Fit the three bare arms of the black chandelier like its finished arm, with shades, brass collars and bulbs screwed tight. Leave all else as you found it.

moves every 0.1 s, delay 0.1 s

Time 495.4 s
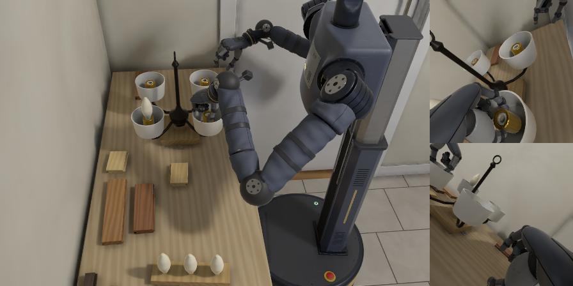C544 R507733604452585477423447464032t515514624i515579626m506544574r490540566l479539560e620731612 L494724516500600500565500424010t501470624i529436625m507455570r490458561l479459556e528712428

Lt497499500i503502500
Lt496502500i504498500
Lt498504501i502497500
Lt504507500i497494500
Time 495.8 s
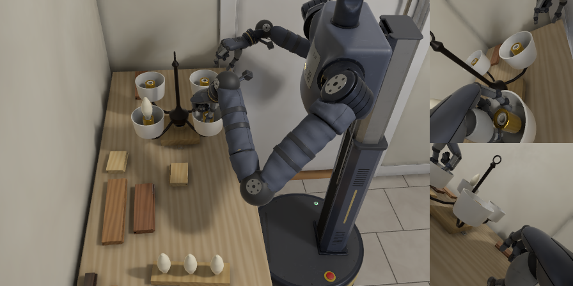C544 R507733604452585477423447464032t515514624i515579626m506544574r490540566l479539560e620731612 L494724516500600500565500424008t495469624i534437625m507455570r490458561l479459556e528712428

Lt512509500i489491500
Lt517508500i484492500
Lt515504500i486496500
Lt509496499i492505499
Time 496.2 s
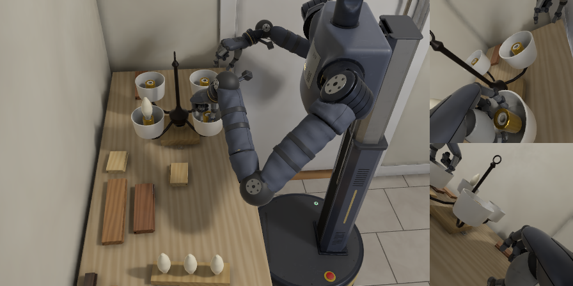C544 R507733604452585477423447464032t515514624i515579626m506544574r490540566l479539560e620731612 L494724516500600500565500424022t509478624i520428625m507455570r490458561l479459556e528712428

Lt504485497i498515497
Lt502479495i501521495
Lt498480495i503520495
L500500500t497480495i504520494
